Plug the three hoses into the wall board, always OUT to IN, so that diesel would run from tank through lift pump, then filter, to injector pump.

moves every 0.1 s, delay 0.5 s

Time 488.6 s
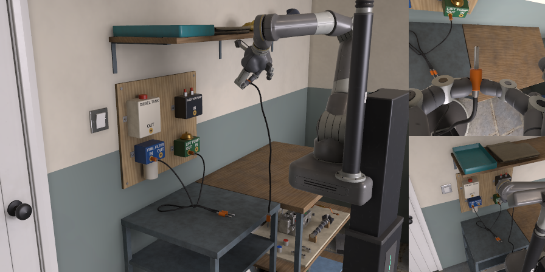C515 R541559659484574565571463560007t500482657i530595676m500513660r470594676e638512660

R519494552501496505500e523555531
R519497552500495505500e525552521
R519501552500495505500e526550513
R520505552500495504500e523550510
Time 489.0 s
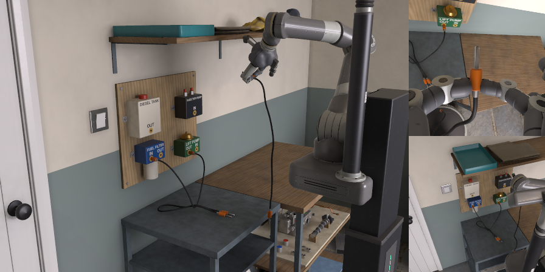C515 R548556680473572564569469565007t500482657i530595676m500513660r470594676e652532678

R520509551499494504500e520550507
R519514549498494504500e514553508
R520519548497494504500e512552505
R519524546496493503500e514546499
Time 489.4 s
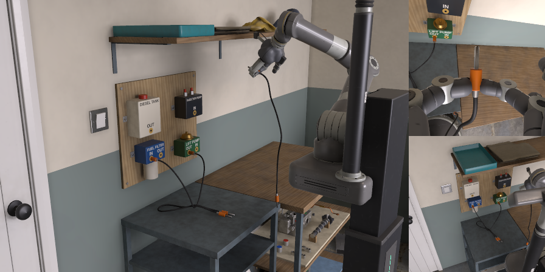C515 R555555701464570561567474570007t500482657i530595676m500513660r470594676e660551687

R518528542496493501500e513539496
R517532538495493500500e512533494
R514536535494493500500e505532497
R506539532492494500500e494530504
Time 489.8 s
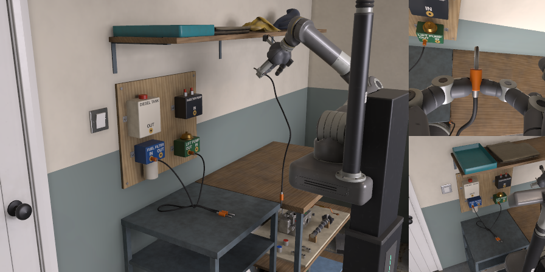C515 R564561726453570554560481578007t500482657i530595676m500513660r470594676e669580692

R495540526490494499500e491517506
R481537513489496498500e492500506
R470531500489499497500
R462523490489500497500
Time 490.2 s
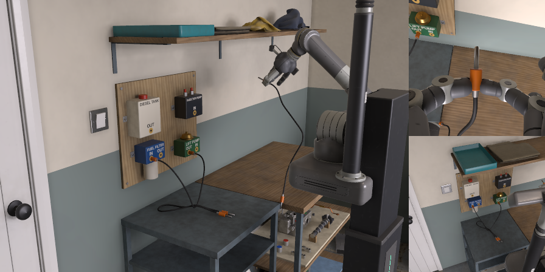C515 R570574741447573543552488585007t500482657i530595676m500513660r470594676e673592691

R457517484489501497500e477486515
R457512480490503498500e476484514
R458509477491503498500e478485512
R459507476492503499500e475485512
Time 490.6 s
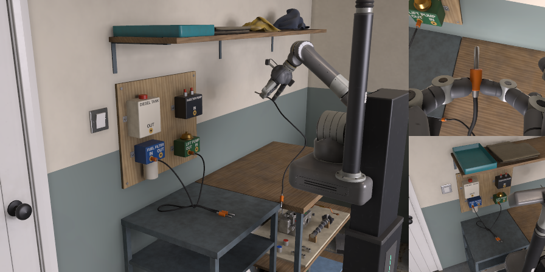C515 R566591750445579526545501589007t500482657i530595676m500513660r470594676e670600693

R459506477492502499500e473488512
R460507478491502499500e473490511
R460506478491502499500e473491510
R461506478492502500500e473494509
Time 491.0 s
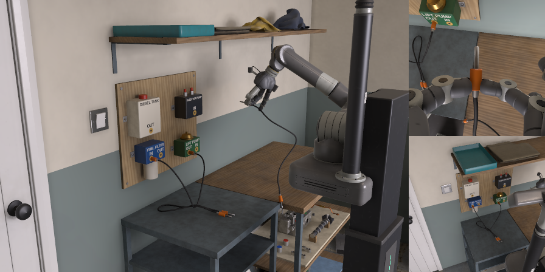C515 R548599742449585514547514587007t500482657i530595676m500513660r470594676e661594699

R461507480493502500500e472494508
R460507487493501500500e468496508
R460507494494501500500t500517489i500499500m500472480e464500508
R464506502497501500500t500516491m500474483r500499500
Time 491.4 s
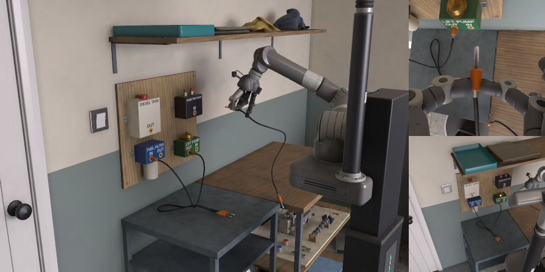C515 R529602732452587505551524583007t500482657i530595676m500513660r470594676e649587704

R471505508t500517489m500472480
R481503509499500501500t500519488m500469478
R490502507i500501500r500501500
R496501504t500518489m500471479
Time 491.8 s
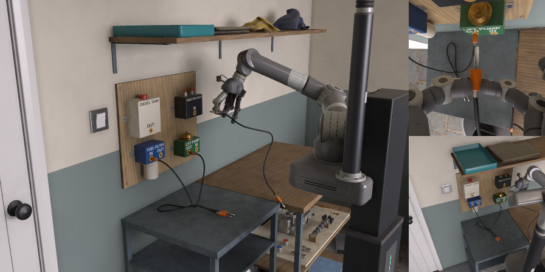C515 R512605724452588496553533578007t500482657i530595676m500513660r470594676e635584708

Rt500515491i500497501m500475484r500497502
Rt500512494i500493503m500480488r500493503
Rt500509495i500495502m500485491r500495502
Ri500499500r500499500
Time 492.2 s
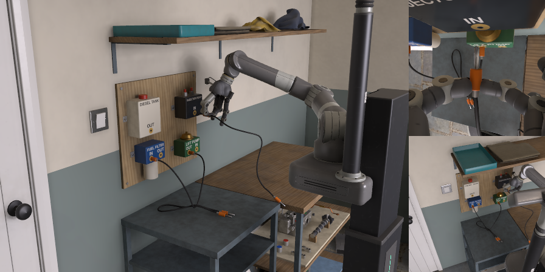C515 R500607727453588493553535577007t500482657i530593677m500513660r470593676e622584710

Ri500503499r500503499
Rt500509495i500504498r500504498
hold
hold
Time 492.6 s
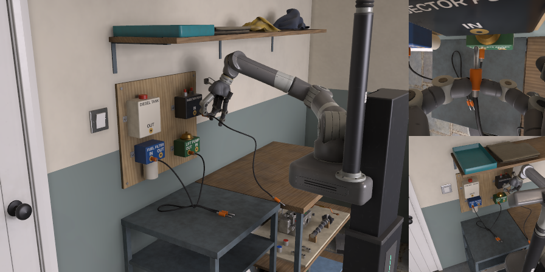C515 R500607727452588493553535577008t500482657i530590678m500513660r470590678e621585710

R496498504500501498500
R493497508499502496500
R493497507499501497500i500501500r500502500
R495499505
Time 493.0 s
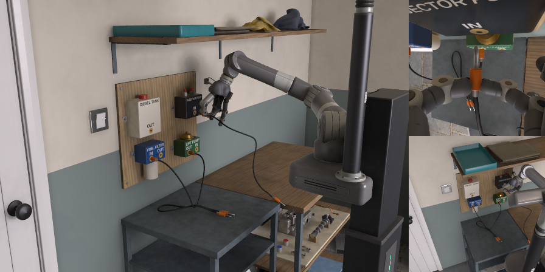C515 R500607727452587493553535577008t500482657i530592677m500514660r470592677e621585710

R497500504e492502501
R496500503
R495500502
R496499502
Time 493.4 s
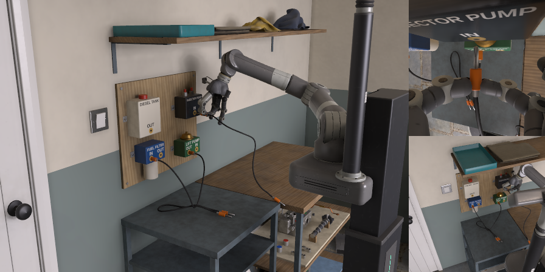C515 R497606730455589493556534576008t500482657i530593677m500514660r470594677e617581710

R498499502
hold
R500500500
hold
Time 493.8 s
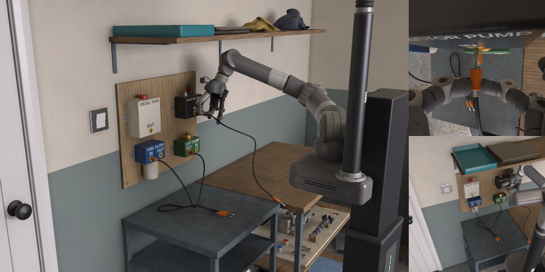C515 R496606731455589493556534576008t500482657i530594677m500514660r470595677e615582710

hold
R497500502
R495500504
R493500504
R492500505t500511494i500501500m500481488
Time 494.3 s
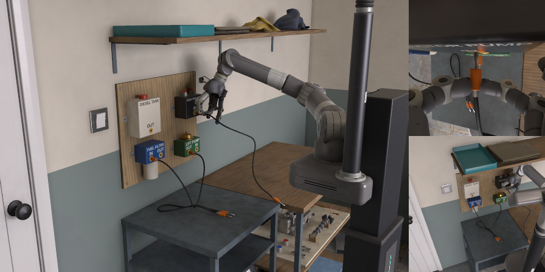C515 R495606732455589493556534576008t500482657i530594677m500514660r470595677e614581710

R491501507t500513493m500478486
R491500506t500515492m500475483
R491500507t500517490m500473481
R489501508t500518489m500470479
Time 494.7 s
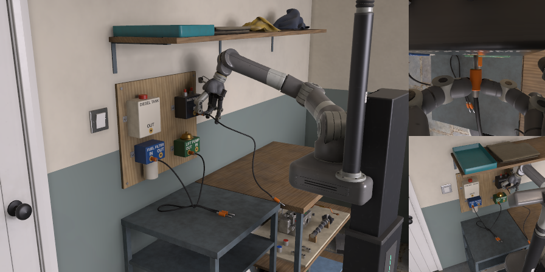C515 R494606732455589493555534576008t500482657i530594677m500514660r470595677e612581710

R488501509t500519488m500469478
R489501508i500499500
R492500506
hold
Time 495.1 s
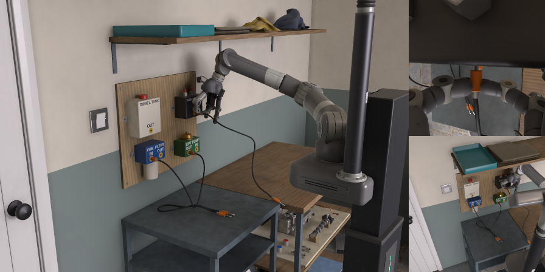C515 R492606734455589493555534576008t500482657i530595676m500513660r470595677e610581709

hold
hold
R498500501t500510494m500483490
R500500500t500499500m500499500
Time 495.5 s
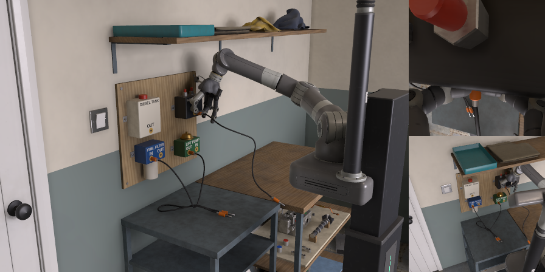C515 R489606736455589493555534576007t500482658i530594677m500513660r470595677e606580709

R500499500t500498500m500501500
R500500500t500497500m500503500e500503500
R502501498t500497500m500503500e500504501
R505502495500499500500t500497500m500504500
R509502493t500497500
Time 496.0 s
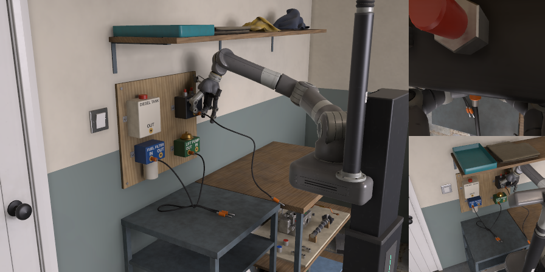C515 R489606736455589494556533576007t500482658i530594677m500513660r470595677e606580709

R511502492500499500500t500499500i500510495m500503500r500510495
R510502493500498500500t500501500i500517491r500517491
R507502494i500517491r500517490
Ri500516489r500513491
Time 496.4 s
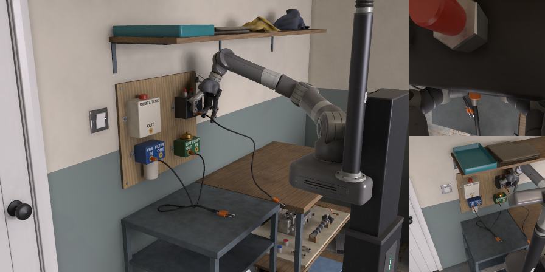C515 R489606736455589493556534576013t500479658i530594677m500515660r470595677e606581709

Ri500514489r500509493
Ri500511491r500511491
Ri500508494r500509493
Rt500504500m500496500
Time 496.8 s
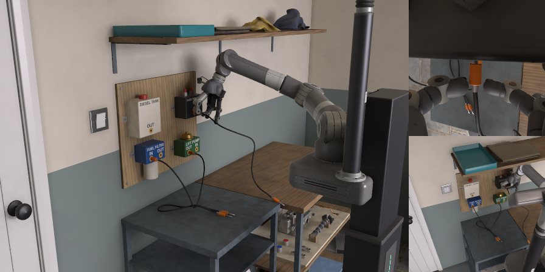C515 R494607732455589493554533577018t500478658i530606671m500519660r470607671e613582710

Rt500505500m500495500r500503497
Rm500495500
Rt500504500m500495500
Rt500498500m500495500
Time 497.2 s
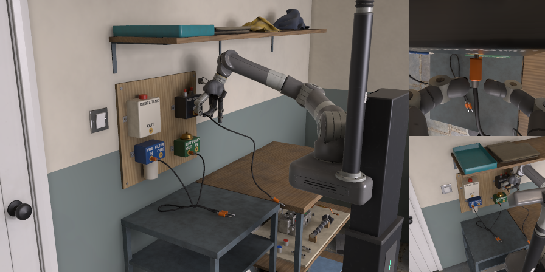C515 R494607732455589493554533577018t500478658i530621660m500519660r470618662e613582710

Rm500495500
Rt500499500m500499500
Rt500508496i500498502m500488493r500497503
Rt500516491i500495505m500478484r500494505
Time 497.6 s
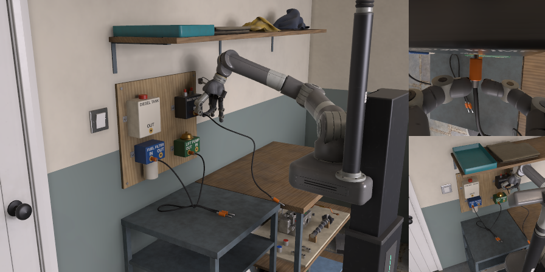C515 R494607732455589493554533577009t500482658i530625657m500515660r470624657e613582710

Rt500522487i500491507m500470477r500493506
Ri500492507r500492506
Ri500492506r500492506
Ri500492506r500492506
